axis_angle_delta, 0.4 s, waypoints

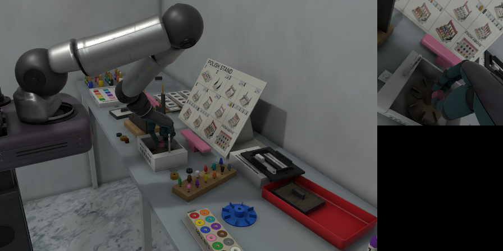R 423 130 59, 0 0 -100, 100 -6 0, 11, tips 15 35 123, 23 59 125, 6 62 126, -10 41 57, -22 42 51. Base. Camera -23 -860 599, 45 80 -40, 87 -49 1

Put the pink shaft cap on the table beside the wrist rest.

position: 0.0 0.0 0.7; rotation: -0.42 0.56 0.71 0.1; gripper: 0.0; thumb: 0.3 2.8 -1.2; index: -0.2 -1.5 -0.6; middle: 0.0 -1.8 -0.9; ring: 0.0 0.1 -0.1; little: 0.1 0.0 0.0
base: 0.0 0.0 0.0
